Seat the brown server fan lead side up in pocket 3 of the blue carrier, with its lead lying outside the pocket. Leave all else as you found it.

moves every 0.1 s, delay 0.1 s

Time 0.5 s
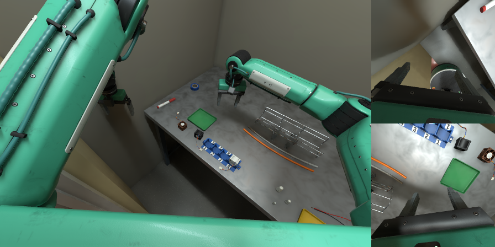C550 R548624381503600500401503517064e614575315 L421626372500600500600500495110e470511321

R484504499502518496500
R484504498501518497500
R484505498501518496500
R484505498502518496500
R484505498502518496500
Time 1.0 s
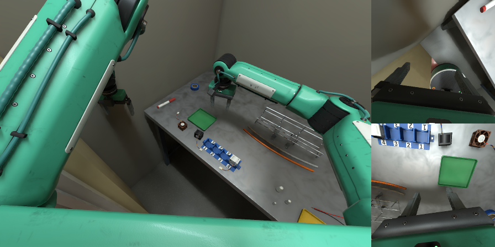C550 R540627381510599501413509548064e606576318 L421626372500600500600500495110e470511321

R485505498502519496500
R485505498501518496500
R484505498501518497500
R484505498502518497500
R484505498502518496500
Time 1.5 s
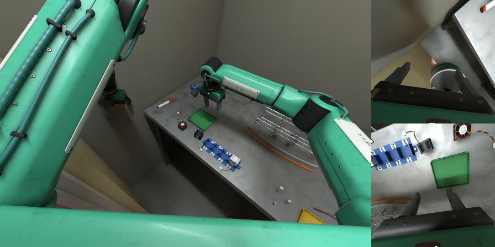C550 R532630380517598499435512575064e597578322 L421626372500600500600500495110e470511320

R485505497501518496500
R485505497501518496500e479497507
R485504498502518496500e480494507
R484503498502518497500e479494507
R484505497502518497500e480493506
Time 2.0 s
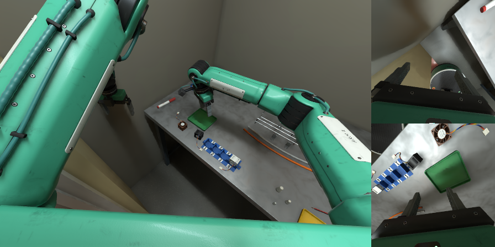C550 R524633380524597494465514593064e586578325 L421626372500600500600500495110e470511320

R484505498502518496500e477493506
R484505497502518496500e477500504
R484504497501518496500e475504503
R485504497501518497500e475502504
R484505497502518497500e476497504
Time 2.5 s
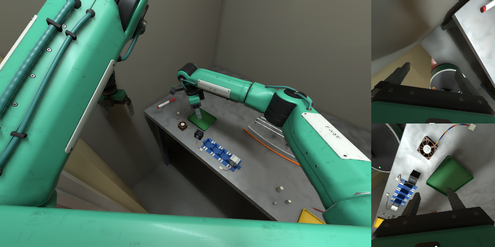C550 R515636379528595488499512599064e575576328 L421626372500600500600500495110e471511320

R484505497502518496500e475497503
R484505497502518496500
R485505497502518497500
R485507497501518497500 L501499499
R485508497501518496500
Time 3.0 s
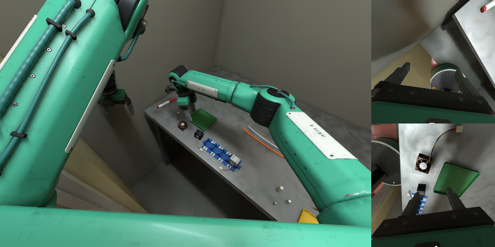C550 R507639378529594482533508594064e564576329 L421626372500600500600500495110e471511320

R485509497502518496500
R485509497502517496500
R485508498502517496500
R486508498502516497500
R489507497501513498500
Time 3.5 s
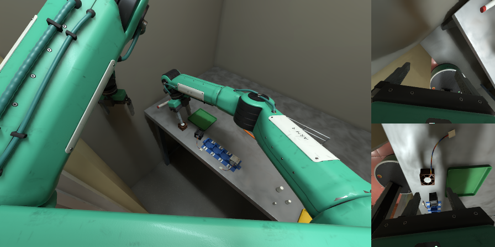C550 R498644377529592474563502578064e551579328 L421626372500600500600500495110e471511320

R492505497501510498500
R496502498501506499500
hold
hold
hold
hold
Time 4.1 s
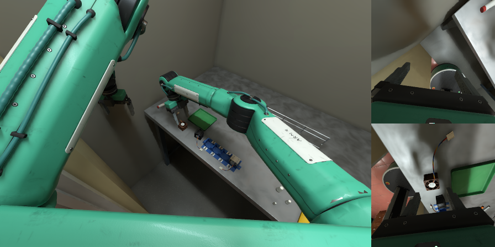C550 R495646377527592472572500569064e546581326 L421626372500600500600500495110e471511320

hold
R501498498
hold
R501498498
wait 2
R500507499
R499516499
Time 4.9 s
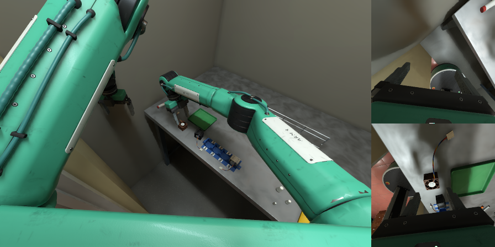C550 R495646377527592472572500570064e546581327 L421626372500600500600500495110e471511320

R499522498500501499500
R500522499
R500519498
R501513498
R501507498
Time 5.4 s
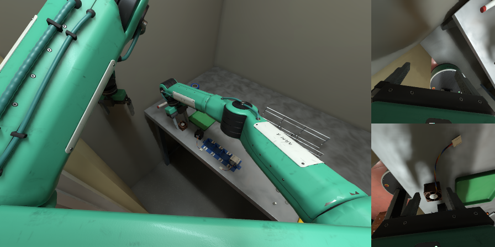C550 R495657377528592471573500569064e541585324 L421626372500600500600500495110e471511320

R501503499
hold
hold
hold
R502498498500500500460
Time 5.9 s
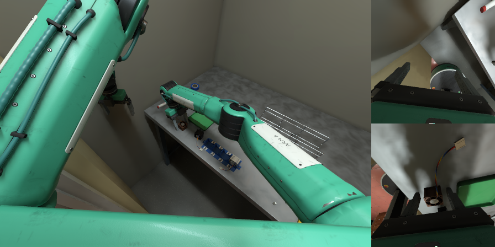C550 R495659377528592472572500569064e539586323 L421626372500600500600500495110e471511320

R502498498500500500460
R501499498500500501460
R501499498500500501460
R501499498500500500500
hold
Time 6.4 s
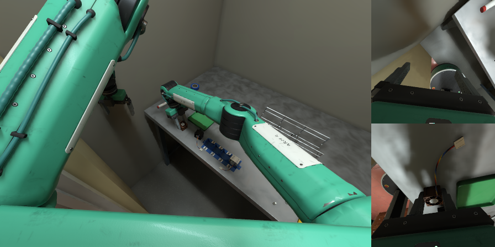C550 R495659377527592471572500569039e540586324 L421626372500600500600500495110e471511320

hold
hold
R501491499502499503500
R501481499505499506500
R504471498507499509500
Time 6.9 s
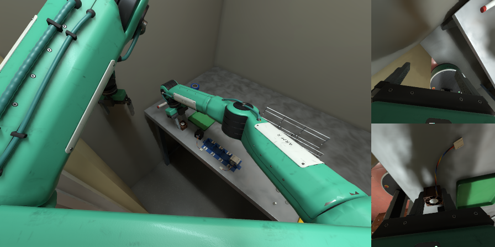C550 R495657377525593474572500570039e542586324 L422626372500600500600500495110e471511320

R507468497509499511500
R511469497510498513500
R515474496511498515500
R520482495511498515500
R524488494511497515500
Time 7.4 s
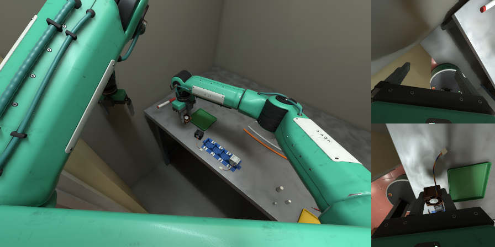C550 R500642376504600493569503572039e572582327 L421626372500600500600500495110e471511320

R525491494511497515500
R526493494512498515500e554515478
R526494494512498514500e550515475
R527496493512497514500
R528497493512497515500
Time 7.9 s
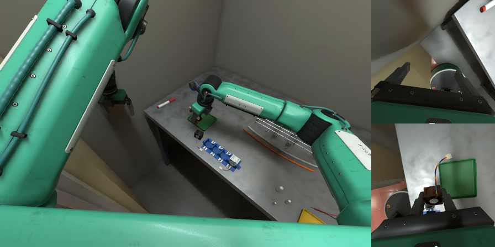C550 R513639373477596514564505576039e602587317 L421626372500600500600500495110e470511320

R528498492511498515500
R528499493512498515500
R526501493512497514500
R526504493512497514500
R525506493512498515500
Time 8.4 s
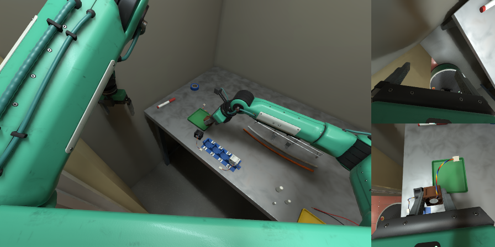C550 R528639370451582531559504581039e627593297 L421626372500600500600500495110e470511321

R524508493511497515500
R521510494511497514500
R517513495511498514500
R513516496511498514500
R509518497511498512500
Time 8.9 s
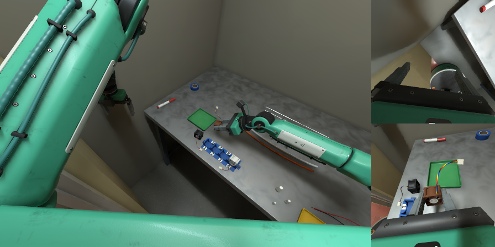C550 R539645367431558543554503584039e640598277 L421626372500600500600500495110e470511321

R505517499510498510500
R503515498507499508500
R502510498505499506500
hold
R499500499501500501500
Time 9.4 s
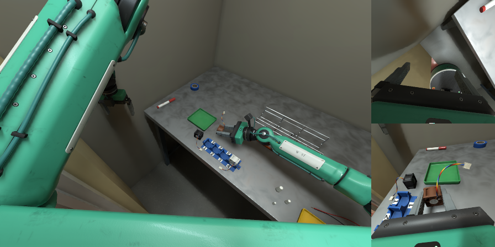C550 R542653366422540548552500585039e639609266 L421626372500600500600500495110e470511321

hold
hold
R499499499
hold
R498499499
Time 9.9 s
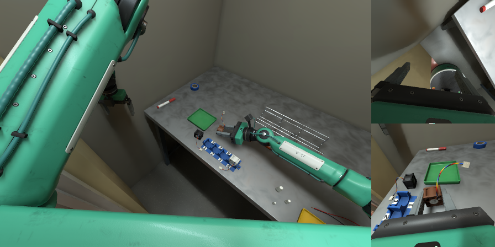C550 R542653366422539548552500585039e638610266 L421626372500600500600500495110e470511321

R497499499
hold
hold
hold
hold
